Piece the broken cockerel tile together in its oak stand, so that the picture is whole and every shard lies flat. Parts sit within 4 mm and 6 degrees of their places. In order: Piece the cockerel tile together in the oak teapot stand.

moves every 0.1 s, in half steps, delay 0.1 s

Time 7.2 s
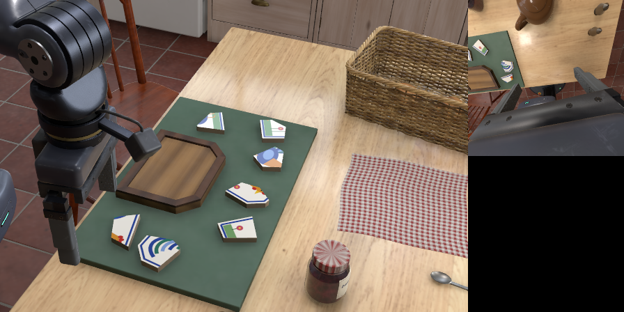C539 R464634380499600500481500402110e393557421

hold
B501505500
B503518500
R500500503 B505531500
B506537500
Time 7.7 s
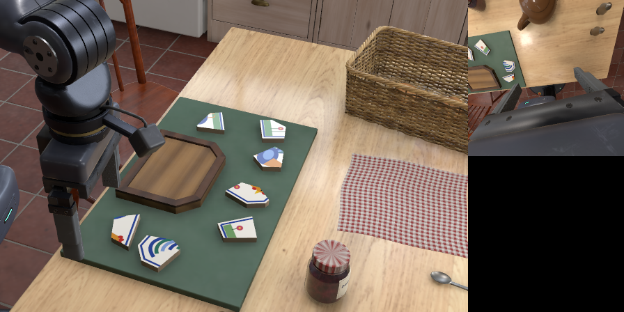C539 R466634386499600501481500402110e396557427

B505531500
B503517500
hold
hold
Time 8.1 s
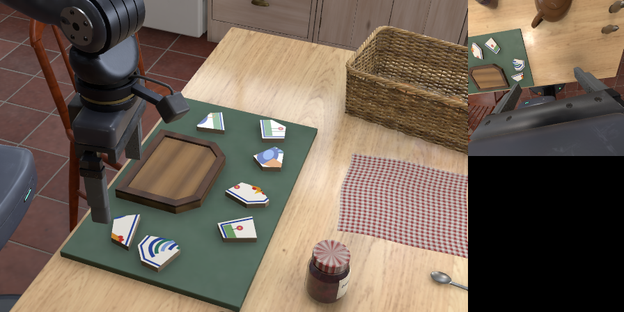C539 R470634395499600500481500402110e399557435

hold
hold
hold
hold
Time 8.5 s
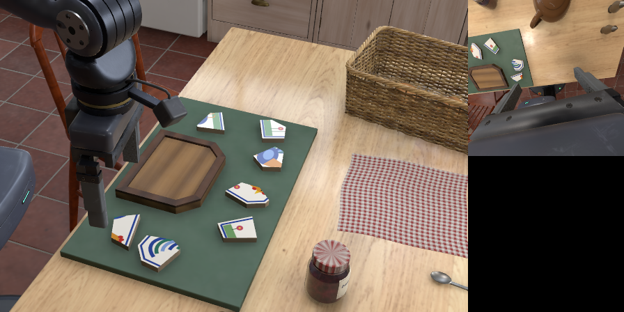C539 R469634394499600500481500402110e399557435

R502500507500498500464
R508500519500496500500
R522498541500492500500
R537498568500486500500
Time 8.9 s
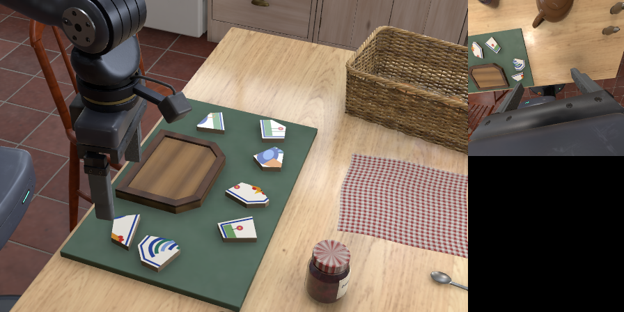C539 R472634398499600500484500401089e399557436

R547500590500480500500
R553504602501478498500
R555516606501478498500
R557530610501476498500
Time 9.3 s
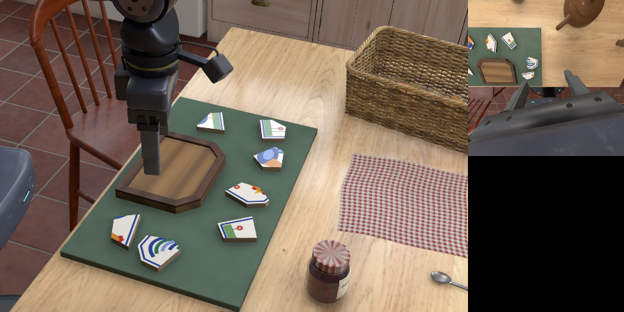C539 R483635419499600500499500400074e404558439

R556548609501476498500
R557564610501476498500
R557574608501478498500
R557578608501478498500
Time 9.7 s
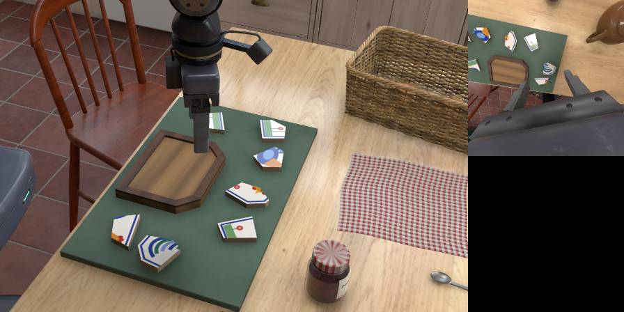C539 R496648443500600499517500401074e417562444

R557578608501476498500
R555578606501476498500
R556580609501476498500
R557580608501476498500
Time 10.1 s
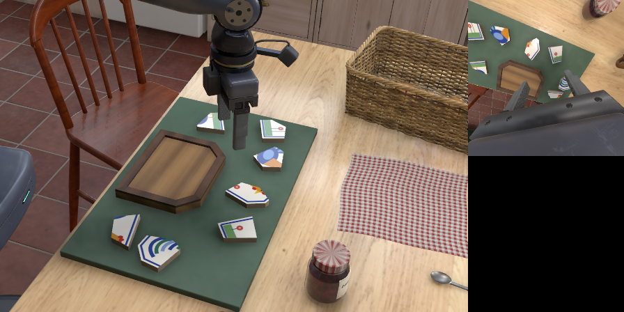C539 R509665466500600499534499406074e433571453

R555578606501476498500
R555578606502478501500
R555578604503478500500
R552580597501478498500
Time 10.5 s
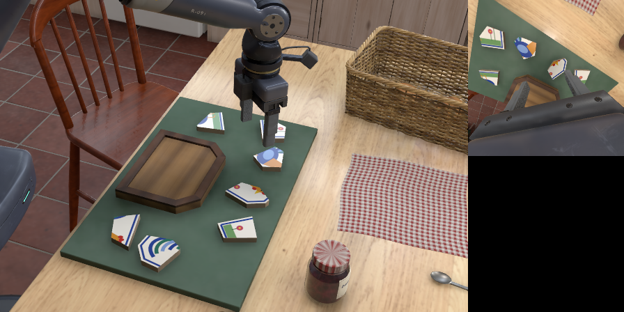C539 R521682489499600500549500413074e448587466

R541572576501482498500
R527562550501488498500
R515544524
R506526509501498498500
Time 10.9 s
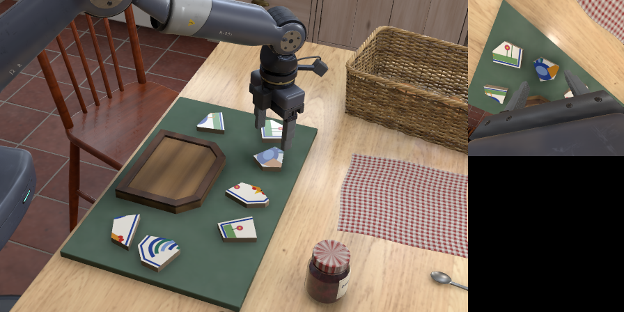C539 R528695501500600500557500418074e456601473

hold
hold
hold
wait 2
R496498495
